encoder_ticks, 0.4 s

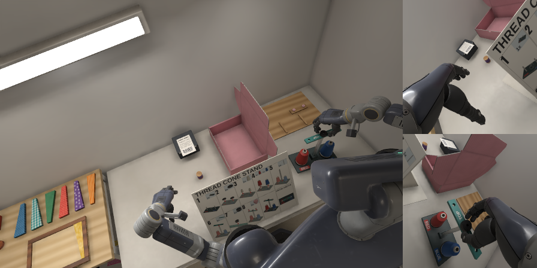R joints 99 97 -99 120 98 -43 -11, 376 -318 241, -1 -1 -100, 89 46 -1, 32, tips 15 24 124, 24 70 125, 6 71 125, -10 40 67, -21 39 60. L joints 50 29 -5 107 42 -115 -46, 400 381 218, 0 0 -100, -90 43 0, 96, tips 15 12 123, 21 -106 124, 4 -106 125, -13 -107 122, -28 -104 102. Torso joints 647. Base. Camera 16 249 1151, 56 -10 -82, -41 -89 -18
3180,3149,927,3411,3167,1557,1919,32,15,24,124,24,70,125,6,71,125,-10,40,67,-21,39,60,2620,2381,1992,3265,2525,738,1528,96,15,12,123,21,-106,124,4,-106,125,-13,-107,122,-28,-104,102,647,0,0,2048

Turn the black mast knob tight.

3075,3019,1020,3214,3378,1237,1352,32,15,23,124,24,70,125,7,71,125,-10,40,67,-21,39,60,2620,2381,1992,3264,2524,739,1528,96,15,12,123,21,-106,124,4,-106,125,-13,-107,122,-28,-104,102,647,0,0,2048
